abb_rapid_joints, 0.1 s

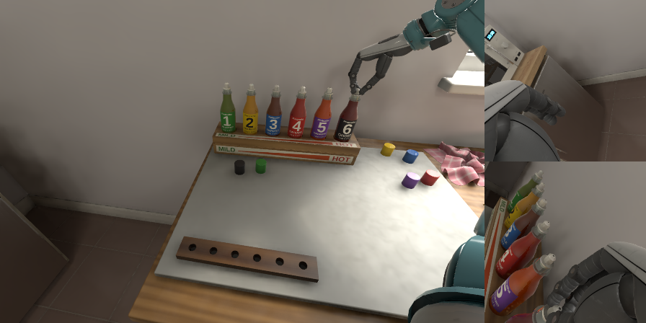R joints -23 95 64 60 108 -82 -39, 476 -638 239, 10 3 -100, 96 25 10, 1, tips 15 38 124, 25 56 126, 6 52 125. L joints 125 84 -57 118 96 -105 34, 403 397 323, 0 0 -100, -100 0 0, 96, tips 15 12 123, 21 -106 124, 4 -106 125. Torso joints 182. Base. Head -36 39. Camera 194 -50 446, 63 -45 -63, -58 -81 0
T_ROB_R: MoveAbsJ [-23.2,94.8,63.8,60.3,107.7,-81.7,-38.8], vmax, fine, tool0;
T_ROB_R: g_MoveTo 1.2;
T_ROB_R: Set_thumb [15.3,37.7,123.7];
T_ROB_R: Set_index [24.9,56.1,125.7];
T_ROB_R: Set_middle [5.5,51.7,124.7];
T_ROB_L: MoveAbsJ [124.9,84.2,-57.2,117.6,96.3,-105.3,33.8], vmax, fine, tool0;
T_ROB_L: g_MoveTo 96.0;
T_ROB_L: Set_thumb [15.2,12.0,123.1];
T_ROB_L: Set_index [21.2,-105.7,124.2];
T_ROB_L: Set_middle [4.1,-106.2,125.3];
Set_torso [182.4];
Set_base [0.0,0.0,0.0];
Set_head [-35.5,38.7];

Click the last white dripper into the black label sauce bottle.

T_ROB_R: MoveAbsJ [-22.9,95.2,63.9,59.8,107.7,-82.0,-38.8], vmax, fine, tool0;
T_ROB_R: g_MoveTo 0.0;
T_ROB_R: Set_thumb [16.8,46.7,121.0];
T_ROB_R: Set_index [23.0,49.5,123.5];
T_ROB_R: Set_middle [5.5,48.1,122.9];
T_ROB_L: MoveAbsJ [124.8,84.3,-57.2,117.6,96.3,-105.2,33.8], vmax, fine, tool0;
Set_base [-0.2,0.1,0.0];
